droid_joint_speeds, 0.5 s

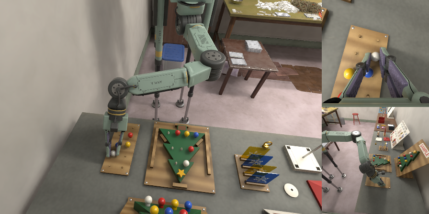R joints -11 88 94 91 124 73 -89, 813 -354 793, 54 -15 -83, 0 -98 18, 20. Torso joints 618. Camera 1128 -213 1392, -66 7 -74, 6 100 4

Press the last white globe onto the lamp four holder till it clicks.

[-0.01, 0.04, -0.04, 0.02, -0.04, 0.04, 0.01, 1.00, 0.000]
